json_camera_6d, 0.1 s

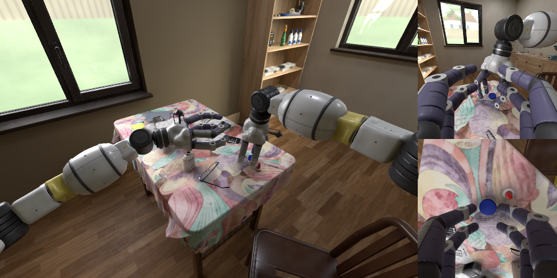R 198 83 965, -6 71 70, -28 66 -70, 55, tips 30 -40 235, 29 40 235, -29 39 234, -29 -39 234. L 54 -51 832, 94 -19 27, 33 54 -78, 56, tips 29 41 235, 29 -41 235, -29 -41 235, -29 41 235. Camera 661, 0 -82 -57
{"right": {"position": [0.198, 0.083, 0.965], "rotation": [0.958, 0.241, -0.158, -0.281, 0.661, -0.696], "gripper": 0.055, "thumb": [0.030, -0.040, 0.235], "index": [0.029, 0.040, 0.235], "middle": [-0.029, 0.039, 0.234], "ring": [-0.029, -0.039, 0.234]}, "left": {"position": [0.054, -0.051, 0.832], "rotation": [0.002, -0.822, -0.570, 0.330, 0.539, -0.775], "gripper": 0.056, "thumb": [0.029, 0.041, 0.235], "index": [0.029, -0.041, 0.235], "middle": [-0.029, -0.041, 0.235], "ring": [-0.029, 0.041, 0.235]}}

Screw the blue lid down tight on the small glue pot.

{"right": {"position": [0.198, 0.083, 0.965], "rotation": [0.956, 0.252, -0.152, -0.284, 0.648, -0.707], "gripper": 0.055, "thumb": [0.030, -0.040, 0.235], "index": [0.029, 0.040, 0.235], "middle": [-0.029, 0.039, 0.234], "ring": [-0.029, -0.039, 0.234]}, "left": {"position": [0.054, -0.051, 0.832], "rotation": [0.002, -0.822, -0.570, 0.331, 0.538, -0.775], "gripper": 0.056, "thumb": [0.029, 0.041, 0.235], "index": [0.029, -0.041, 0.235], "middle": [-0.029, -0.041, 0.235], "ring": [-0.029, 0.041, 0.235]}}
